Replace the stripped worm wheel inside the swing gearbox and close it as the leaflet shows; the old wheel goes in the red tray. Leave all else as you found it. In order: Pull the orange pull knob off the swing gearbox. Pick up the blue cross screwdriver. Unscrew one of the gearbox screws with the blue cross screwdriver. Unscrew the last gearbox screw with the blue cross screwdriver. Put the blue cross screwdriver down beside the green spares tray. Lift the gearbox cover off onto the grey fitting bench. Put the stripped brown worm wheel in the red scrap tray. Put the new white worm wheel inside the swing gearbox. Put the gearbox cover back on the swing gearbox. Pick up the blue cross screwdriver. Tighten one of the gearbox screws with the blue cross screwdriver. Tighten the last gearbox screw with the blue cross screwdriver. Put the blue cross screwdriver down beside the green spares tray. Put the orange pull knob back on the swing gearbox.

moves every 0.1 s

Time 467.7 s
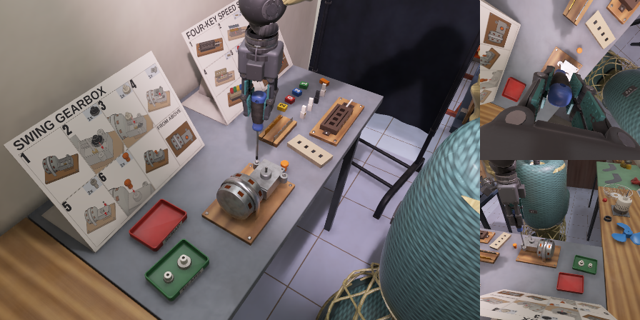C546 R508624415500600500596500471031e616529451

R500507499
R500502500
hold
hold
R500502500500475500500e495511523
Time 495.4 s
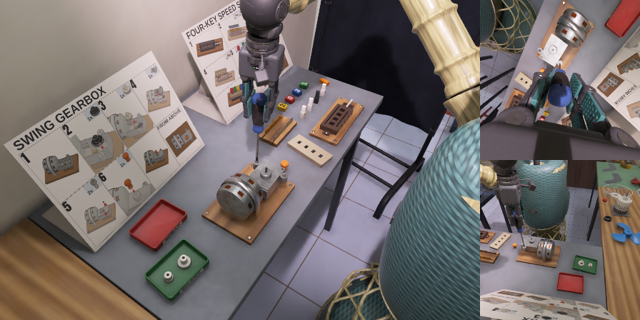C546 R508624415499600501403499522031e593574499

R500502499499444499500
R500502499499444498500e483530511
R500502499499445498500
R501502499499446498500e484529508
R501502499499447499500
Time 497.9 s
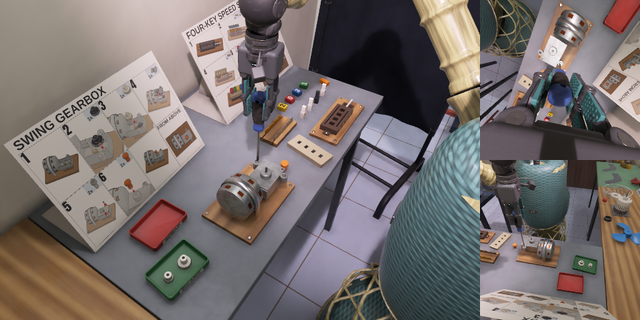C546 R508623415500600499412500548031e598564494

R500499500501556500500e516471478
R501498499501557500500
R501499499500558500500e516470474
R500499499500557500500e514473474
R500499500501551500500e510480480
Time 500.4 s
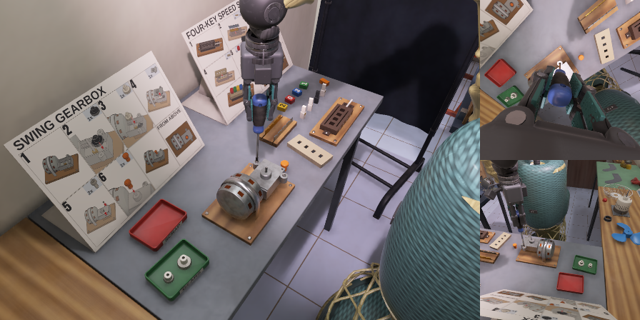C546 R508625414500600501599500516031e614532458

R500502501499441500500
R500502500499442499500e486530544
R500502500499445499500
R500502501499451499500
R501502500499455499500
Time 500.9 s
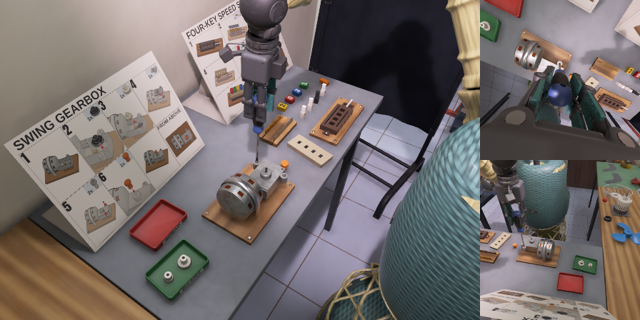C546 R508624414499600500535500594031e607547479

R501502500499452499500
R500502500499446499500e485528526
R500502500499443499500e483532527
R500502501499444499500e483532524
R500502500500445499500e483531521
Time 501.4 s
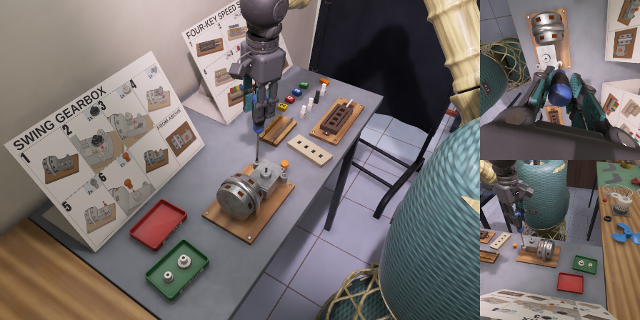C546 R508624415499600500439500580031e600561492

R500502500500445499500
R500502500500444499500e483529517
R500502500500444499500
R500502499499445499500e483529513
R500502499500445499500e483530512
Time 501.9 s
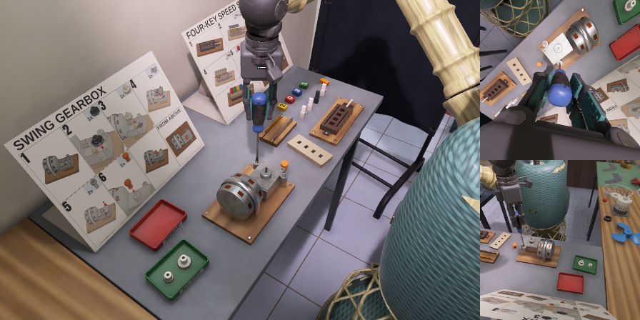C546 R508624415499600500401499487031e592576501

R500502499500445499500
R500502499500446499500e485527509
R501502499500446499500
R501502500500447499500e485527506
R501502499500447499500
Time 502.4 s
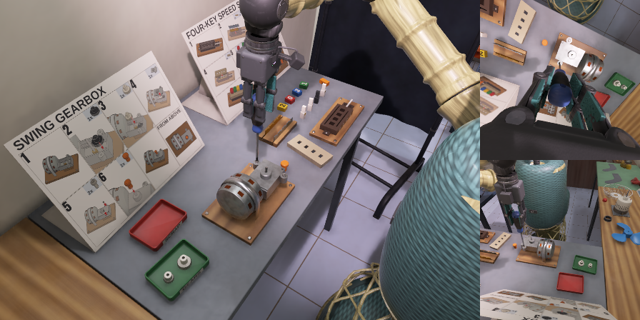C546 R508624415499600500461499408031e584591505

R500502500500447499500e484527504
R500502500500448499500
R500502500500463499500e489517501
R501502500501485499500
hold
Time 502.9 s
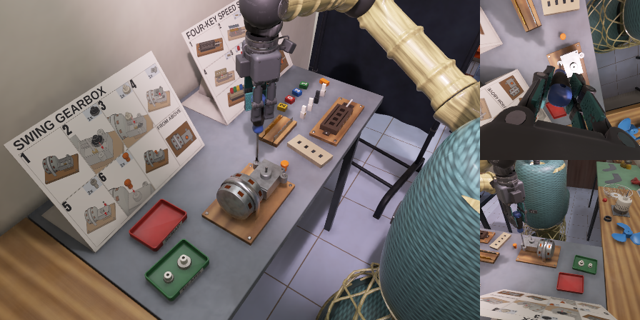C546 R508624415499600499533499406031e578601507

hold
R500496500e501492497
R500490499501503499500e507480495
R502485498501514500500e513468492
R504483497501527500500
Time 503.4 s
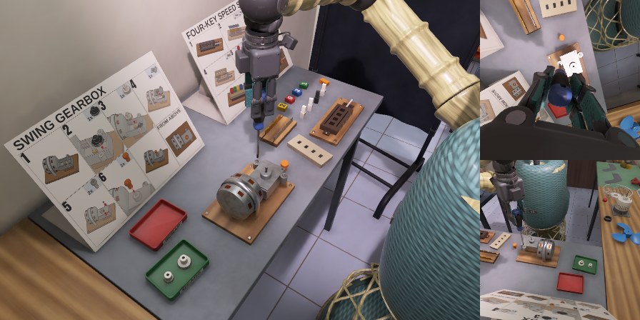C546 R508621415500600500524500403031e581594505

R504486497500537500500
R504490497500541500500e514475494
R505492496500543500500e514477493
R505493496501544500500e516475492
R505494496501544500500e516474491
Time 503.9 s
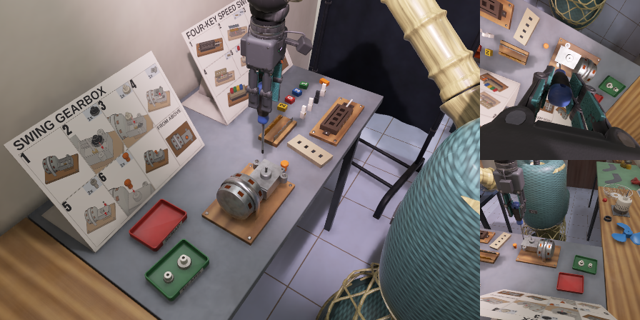C546 R511615413501600500449500414031e589579501

R505495496500544501500e517474491
R505496496500544501500e517475490
R505495497500545500500e517475488
R505496496501545500500e517474486
R505496496501544500500e517474485
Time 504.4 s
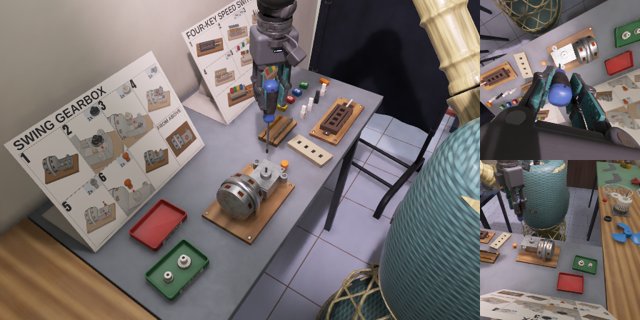C546 R514613411500600500402500482031e599565495

R505496496500544500500e518474484
R505497496500545500500e518475483
R505498496501545500500e518475481
R505498496501545500500e519474479
R505498497500544500500e517478482
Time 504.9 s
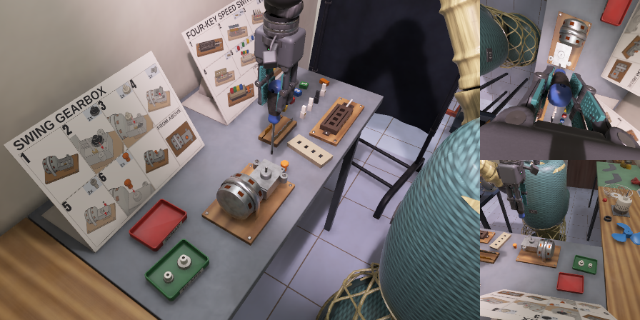C546 R516612409500600500423500563031e609550485

R505498497500543500500e514483485
R504499497501543500500e515481481
R504500496501544500500e517478475
R505499495500545500500e519476472
R506500496500545501500e520476470
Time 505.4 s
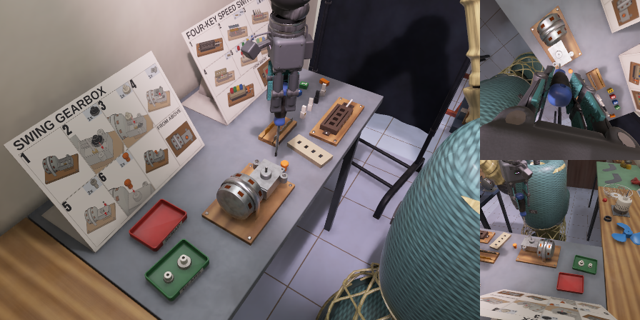C546 R519612407500600500496500600031e618539473

R506501496501545500500e519477467
R505501496501545500500e518478465
R504502496500544500500e516481467
R505503497500544500500e508492486
R505505497501544500500e500502504
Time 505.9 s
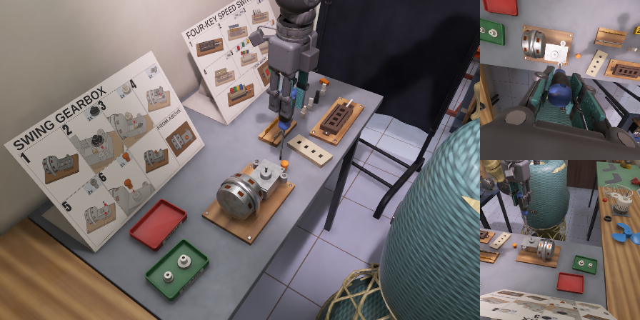C546 R522614404500600500573500568031e626529457

R505507497500543500500e497505509
R505509496500542500500e495508514
R505511496500541500500e491511520
R503516497500534500500e490511518
R502519498500524500500e493504505
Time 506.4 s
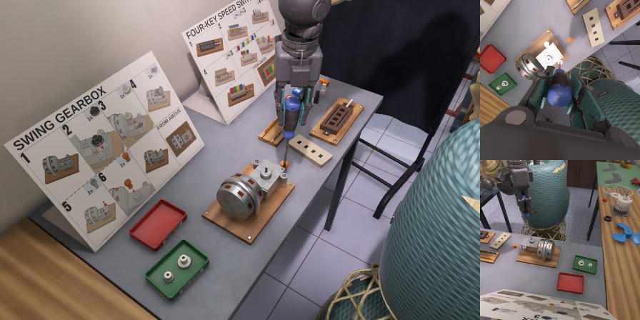C546 R524620403500600500600500498031e623533465

R501513498500513500500e498499497
R501504498e500498497
hold
hold
hold
hold
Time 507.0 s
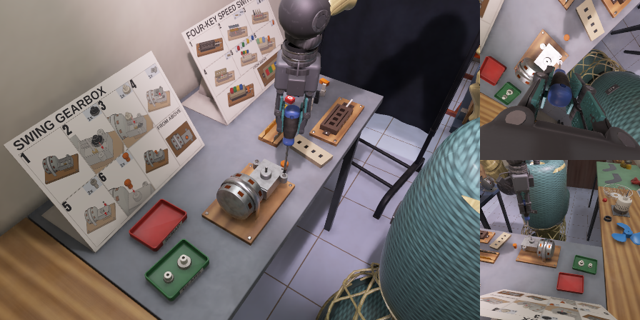C546 R525623403500600500599500487031e622533464

hold
R500499500
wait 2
R500504500
R500508501
R500507501
R500502500500501500500
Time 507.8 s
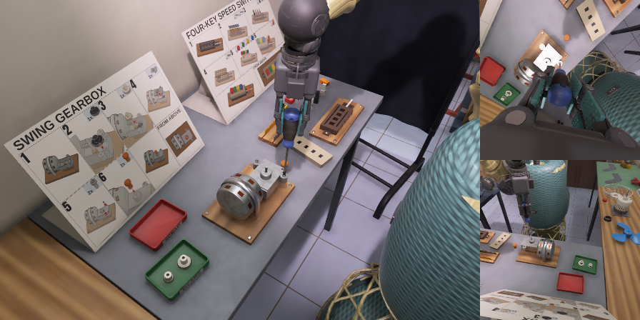C546 R525625403500600500599500487031e622533464

hold
hold
R500502500500475500500e490515523
R501502500499450500500
R500502502499443499500e479533544
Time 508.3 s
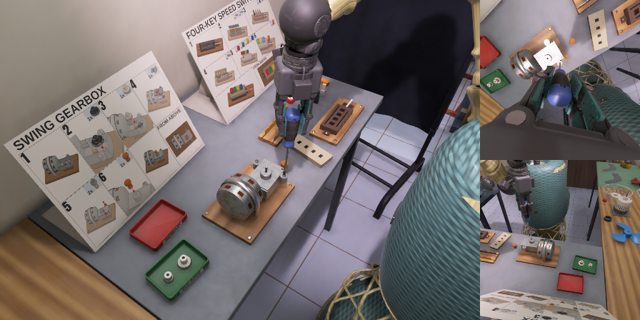C546 R525625403500600501597500523031e618538472

R500502501499442499500
R500502500499442499500e478534536
R500502500499442499500e477535533
R500502501499442499500e477536531
R500501501499442499500
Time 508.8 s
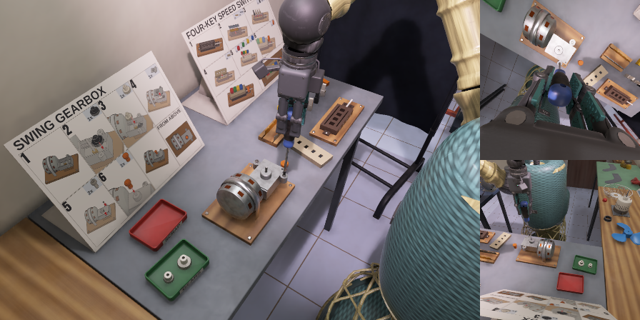C546 R525625403500600501523500597031e606557491

R500501500499443499500e478534523
R500501500499444499500
R500501500499445499500e479534518
R500501500499445499500e478535517
R500501500499445499500e478533514
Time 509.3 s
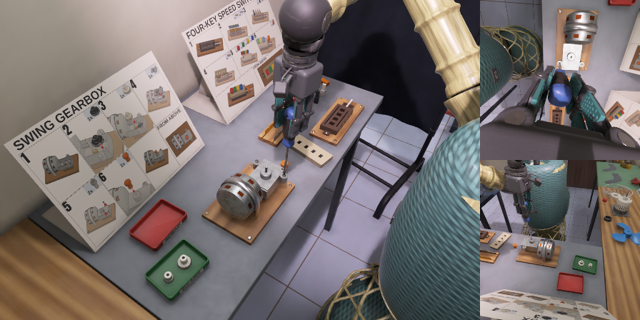C546 R525625404499600500425499566031e595574501

R500501500499445499500e479532511
R500501499500445499500e479532509
R500501499500445499500
R500501499499445498500e479532506
R500501499499445499500e478534505
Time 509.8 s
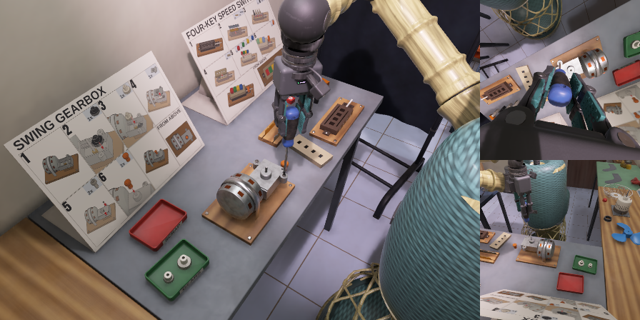C546 R524625404499600500406499467031e584591505

R500501500499444499500e479532503
R501501499499445499500e480532502
R501501499500445499500e480531500
R501501499500445498500e479531498
R501501500500445498500e480531497
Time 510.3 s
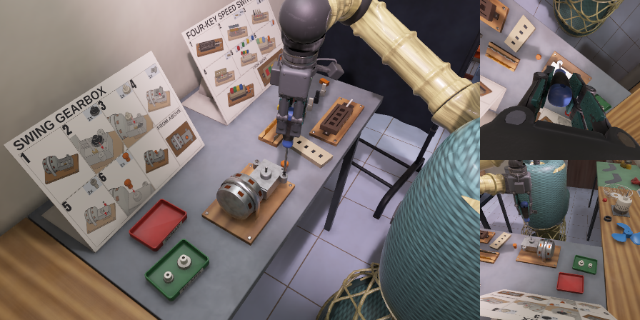C546 R524625403499600500482500402031e573608506

R501501500500445498500e480530495
R500500500500452498500e482526494
R500500500500473499500
R500501500501492499500
hold
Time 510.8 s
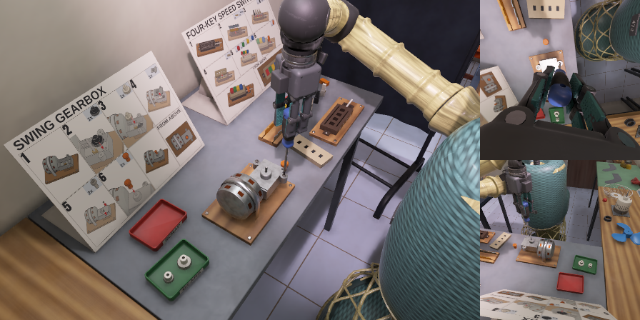C546 R525625404499600499547500412031e567619505

R500500500501500499500
hold
R501496500e503491500
R500494499501505499500e510477501
R500495499501518499500e517468503
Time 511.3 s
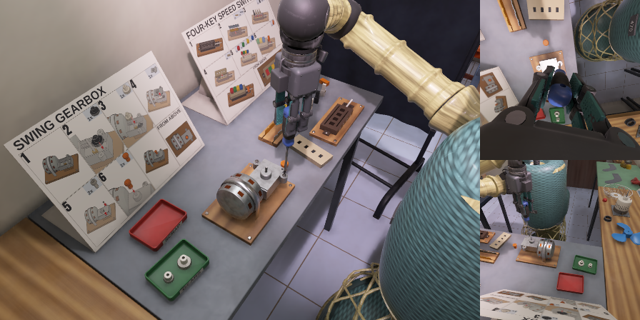C546 R525624404500600500544500410031e569614505

R500498499500530501500e517474504
R500499501500535501500
R500499501500543500500e516477502
R500499499500551500500
R500499499500554501500e520471499
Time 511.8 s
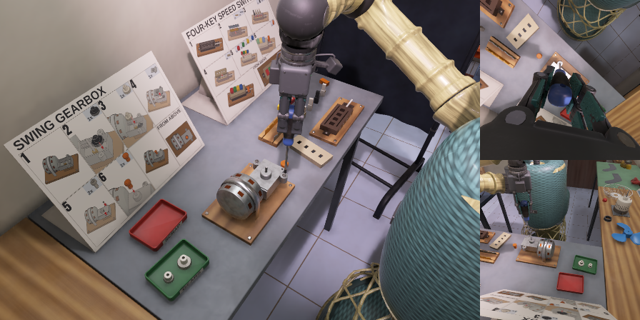C546 R524624404501600500471500404031e578599506

R501499500501555501500e519472498
R500499501501555500500
R500499500500555500500e521469495
R500499499500555501500e520471494
R500499500500555501500e520471492
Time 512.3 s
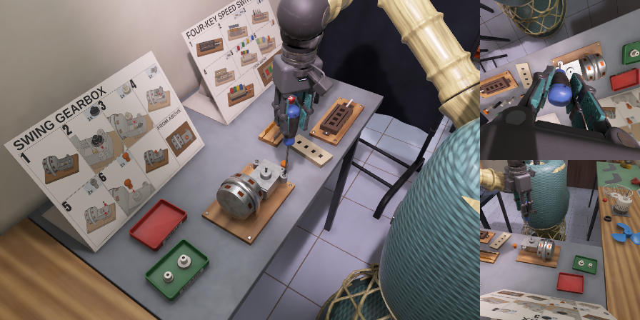C546 R525624404500600500402500478031e589582503

R500499500500555500500
R500499500501555500500e520470489
R500499500501555500500
R500499500501556501500e521469485
R501498499501557501500
